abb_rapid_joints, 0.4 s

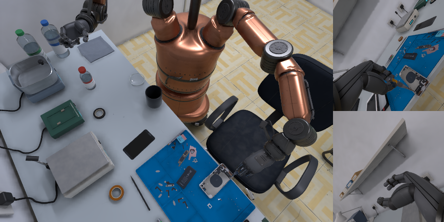R joints 31 -1 -4 132 136 62 -79, 464 -349 384, 79 60 15, 59 -80 12, 29, tips 13 18 105, 20 60 105, 5 60 105, -9 34 55. L joints 27 71 58 34 -33 58 -62, 709 221 124, 17 -13 -98, -62 76 -21, 6, tips 12 -31 104, 18 -50 106, 3 -48 105, -8 -26 62. Torso joints 40. Camera 874 -42 793, -47 -3 -88, -13 99 3
T_ROB_R: MoveAbsJ [31.3,-1.4,-3.7,132.1,136.2,62.3,-78.6], vmax, fine, tool0;
T_ROB_R: g_MoveTo 29.5;
T_ROB_R: Set_thumb [12.8,18.1,104.6];
T_ROB_R: Set_index [20.2,59.9,105.3];
T_ROB_R: Set_middle [5.0,60.5,105.5];
T_ROB_R: Set_ring [-8.5,33.7,55.1];
T_ROB_L: MoveAbsJ [26.6,71.5,57.5,33.8,-33.2,58.0,-62.1], vmax, fine, tool0;
T_ROB_L: g_MoveTo 5.6;
T_ROB_L: Set_thumb [12.4,-31.0,103.9];
T_ROB_L: Set_index [18.2,-50.3,106.1];
T_ROB_L: Set_middle [3.3,-48.1,105.3];
T_ROB_L: Set_ring [-7.8,-26.0,61.8];
Set_torso [40.5];

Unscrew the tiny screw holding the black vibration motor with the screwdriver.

T_ROB_R: MoveAbsJ [31.2,-1.4,-3.7,132.1,136.3,62.2,-78.6], vmax, fine, tool0;
T_ROB_R: g_MoveTo 29.7;
T_ROB_R: Set_thumb [13.0,18.2,104.6];
T_ROB_R: Set_index [20.2,59.7,105.3];
T_ROB_R: Set_middle [5.0,60.7,105.5];
T_ROB_R: Set_ring [-8.5,33.8,54.8];
T_ROB_L: MoveAbsJ [26.5,72.0,57.4,33.4,-33.2,57.8,-62.5], vmax, fine, tool0;
T_ROB_L: g_MoveTo 0.0;
T_ROB_L: Set_thumb [13.4,-37.1,102.3];
T_ROB_L: Set_index [17.6,-45.2,104.5];
T_ROB_L: Set_middle [3.4,-46.6,105.1];
T_ROB_L: Set_ring [-8.0,-25.7,61.7];
